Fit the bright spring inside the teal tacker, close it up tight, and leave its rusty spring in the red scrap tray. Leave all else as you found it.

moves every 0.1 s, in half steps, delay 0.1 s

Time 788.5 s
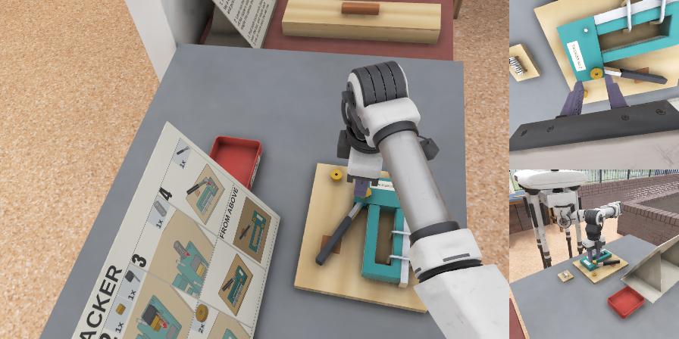C555 R528666352500600500465500406037e551622266

R507500490499596502500e508490491
R507500493499578502500e503500495
R504504498500544500500e498510499
R498506499500516500500
hold
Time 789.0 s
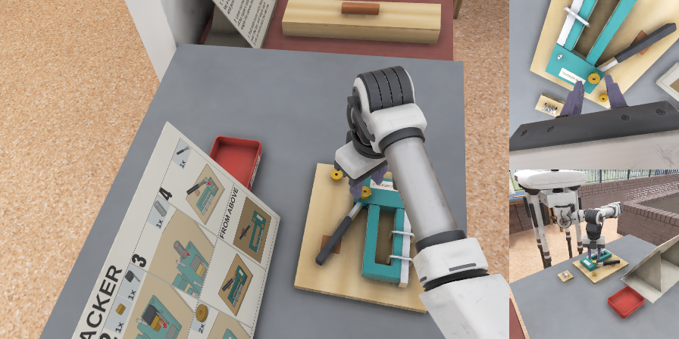C555 R529667351500600500415500448037e552623264

hold
hold
R502516501
R502532501
R502534501498500499500
R500526500
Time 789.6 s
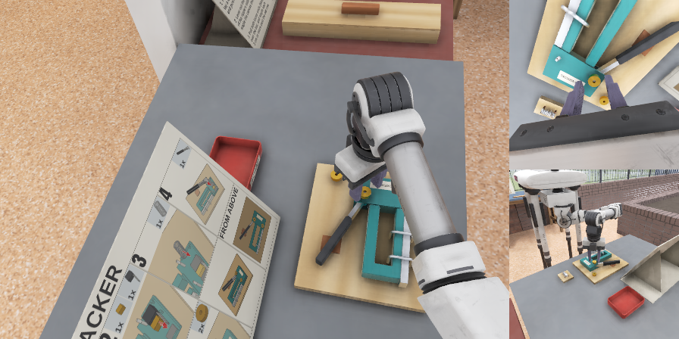C555 R529670351500600500415500448037e552625264

hold
R500504500
hold
R500500500500500500464
hold
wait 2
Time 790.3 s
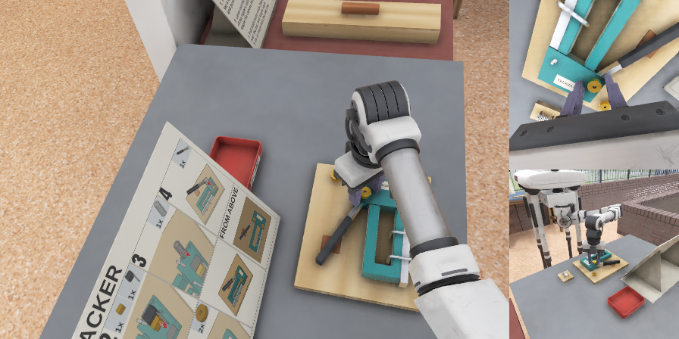C555 R529674351500600500415500448037e551627264

hold
hold
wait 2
R500500500500456500500
R500500500502410501500
R500500500502390501500
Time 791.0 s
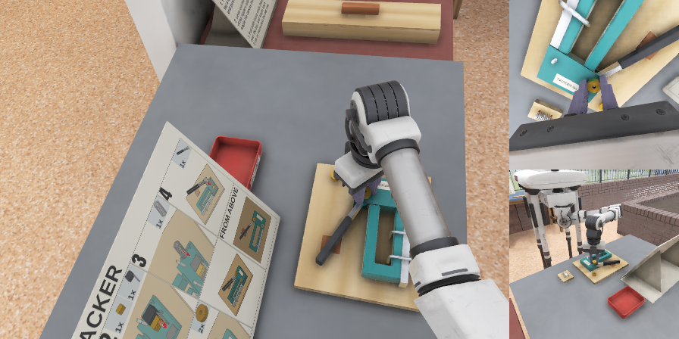C555 R529674351500600500421500439021e551626264

R500500500502390501500
R502500501501390498500
R501500503503390499500
R501500503502390501500
R499500502502390501500
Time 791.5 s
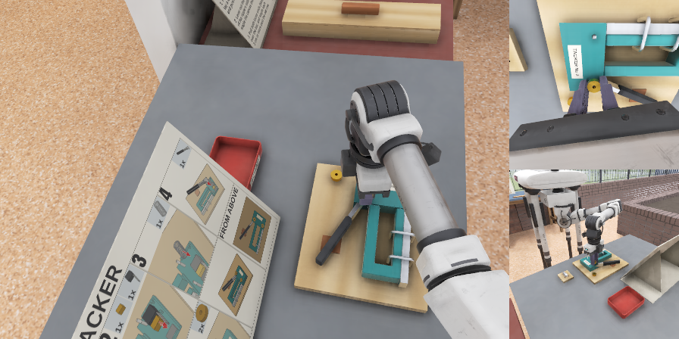C555 R529674351500600499519499402021e554617264

R499500502503388499500
R501500503503388499500e504488501
R501500503502390501500e502494501
R501500503502390501500e499506497
R501500503502390501500e498506499
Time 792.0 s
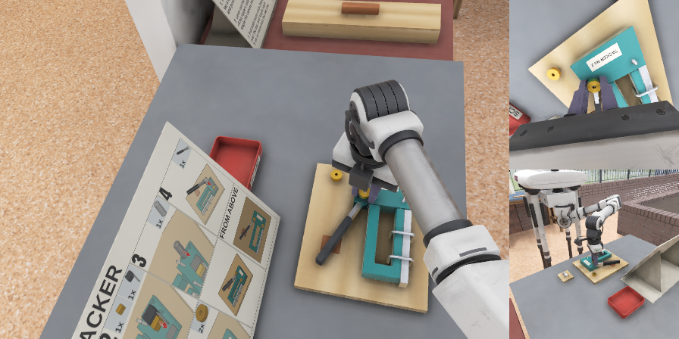C555 R529674351501600499589499455021e555613265

R499500502502390501500
R499500502502390501500e499504497
R499500502502390501500e499506497
R501500503502390501500e503496499
R501500503501388503500e501502496
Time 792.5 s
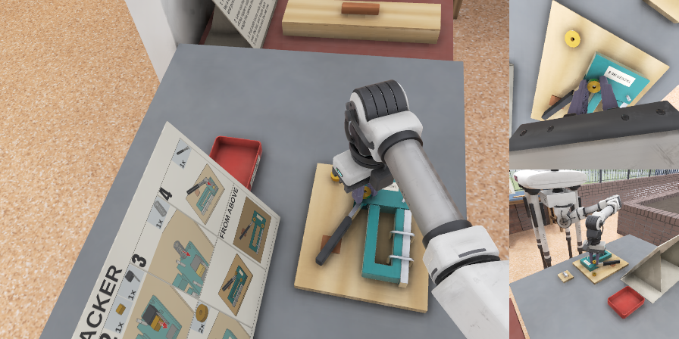C555 R529673351501600499586499551021e555613264

R499500502501388503500
R499500502502390501500e497506501
R499500502502390501500e498506499
R499500502502390501500e502496501
R499500502502390501500e500502500
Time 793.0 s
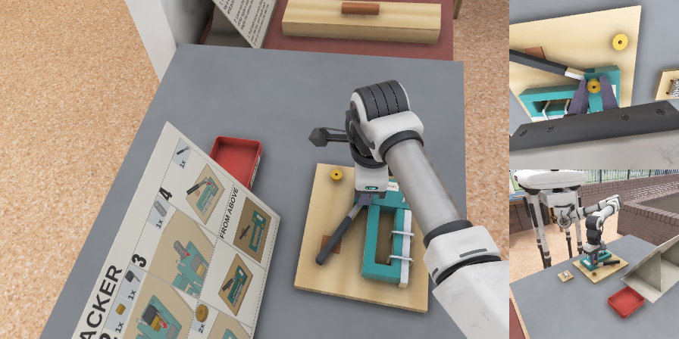C555 R529673351501600500503500600021e555613264

R499500502502388501500e501498498
R499500502502388501500e497510498
R499500502502396501500e498506499
R499500502502434501500
hold
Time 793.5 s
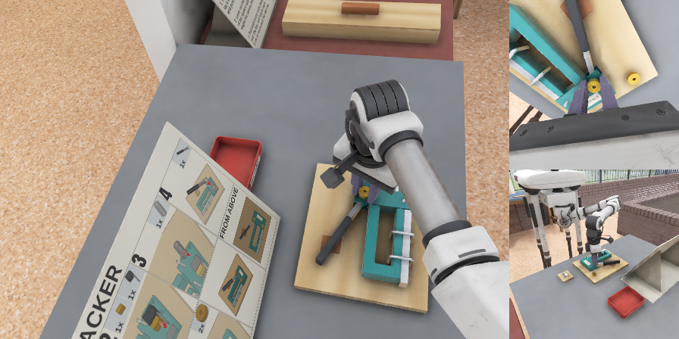C555 R529673351501600499418501557021e555614264

hold
hold
R499500502502500501510
R499500502502500501509
hold
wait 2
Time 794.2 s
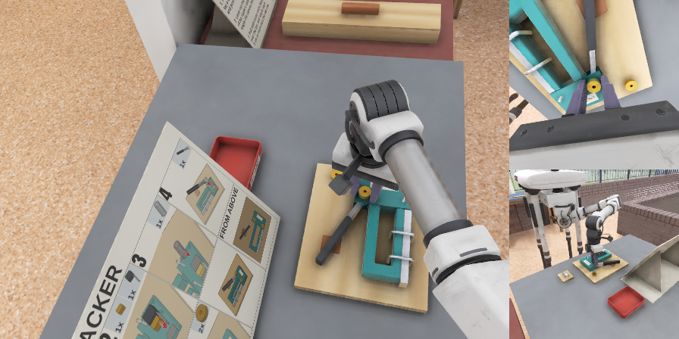C555 R529673351500600500412501547030e555613264

hold
R501500498500526500500
R500500500500568500500
R500500500500598500500
R500500500499608502500
